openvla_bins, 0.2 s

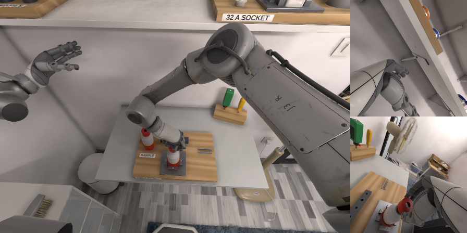R -10 123 685, 0 64 77, 96 21 -18, 34, tips 14 25 134, 26 76 135, 7 76 135, -11 47 60. L -332 -202 526, 94 -31 13, 33 75 -58, 104, tips 9 10 133, 25 -112 135, 7 -113 135, -11 -113 131. Camera 817, 0 -64 -77

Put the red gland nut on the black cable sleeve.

128 131 133 128 128 128 48 128 128 128 128 128 128 128 128 128 128 128 128 128 128 128 128 128 128 255 128 128 128 128 128 128 128 128 128 128 128 128
